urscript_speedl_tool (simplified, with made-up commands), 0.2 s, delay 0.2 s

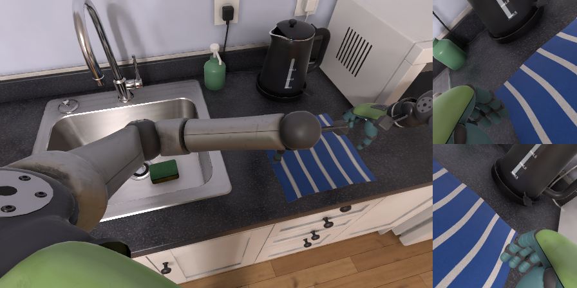R 383 516 436, 0 100 -1, -34 1 94, 56, tips 15 11 124, 21 82 125, 4 83 125, -12 83 122, -27 85 109. L 151 524 397, -1 100 0, 13 0 -99, 56, tips 15 -11 124, 21 -83 125, 4 -83 125, -12 -83 121, -28 -85 109. Camera 1445, 0 78 62, 100 0 0

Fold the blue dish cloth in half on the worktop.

right: speedl(in_tool([0.000, 0.000, 0.000, 0.00, 0.00, 0.00]), a=5)
right: rq_move(105)
right: set_thumb([0.000, 0.000, 0.000])
right: set_index([0.000, 0.000, 0.000])
right: set_middle([0.000, 0.000, 0.000])
right: set_ring([0.000, 0.000, 0.000])
right: set_little([0.000, 0.000, 0.000])
left: speedl(in_tool([0.000, 0.001, 0.002, 0.00, 0.00, 0.00]), a=5)
left: rq_move(104)
left: set_thumb([0.000, 0.000, 0.000])
left: set_index([0.000, 0.000, 0.000])
left: set_middle([0.000, 0.000, 0.000])
left: set_ring([0.000, 0.000, 0.000])
left: set_little([0.000, 0.000, 0.000])
